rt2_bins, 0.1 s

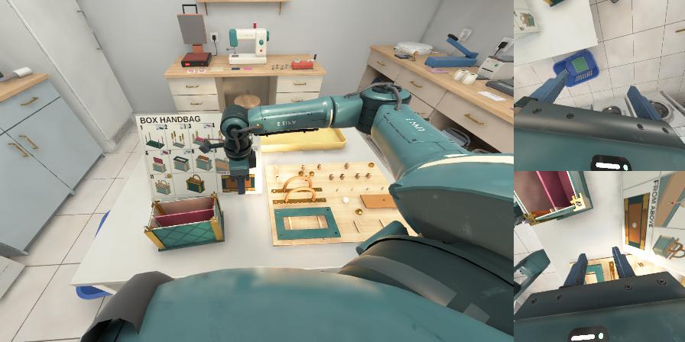R 439 -174 154, 0 0 -100, 92 -39 0, 46. L 476 377 426, 0 0 -100, -61 79 -1, 110. Base. Head -29 46. Camera 100 -39 582, 61 -34 -72, -49 -87 0

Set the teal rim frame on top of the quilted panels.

0 119 109 128 128 129 127 148 128 128 128 128 128 128 0 128 128 128 128 128
